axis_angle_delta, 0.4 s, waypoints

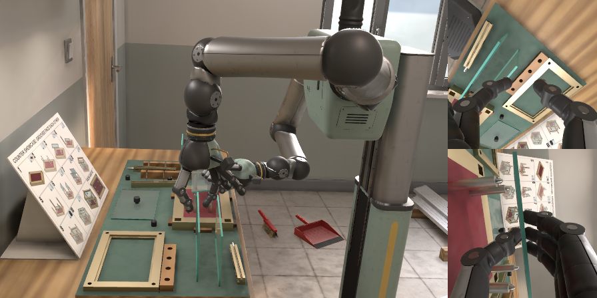R 418 -2 116, 94 34 -4, 5 -2 100, 0, tips 0 -8 144, 23 8 146, 0 8 146, -23 8 146. L 457 386 218, 0 -1 -100, 82 57 0, 26, tips 0 23 145, 23 -102 129, 0 -21 146, -23 -99 132. Base. Camera 479 1323 656, -7 -95 -32, -100 6 5

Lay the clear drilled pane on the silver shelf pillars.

right position: 0.0 0.2 -0.7; rotation: 0.84 -0.54 -0.04 0.6; thumb: 0.0 1.9 -1.0; index: 0.0 -1.2 -0.6; middle: 0.0 -1.2 -0.5; ring: 0.0 -1.1 -0.5
left position: 0.0 0.0 0.0; thumb: 0.0 0.0 0.0; index: 0.0 0.0 0.0; middle: 0.0 -0.1 0.0; ring: 0.0 -0.4 -0.4
base: 0.0 0.0 0.0
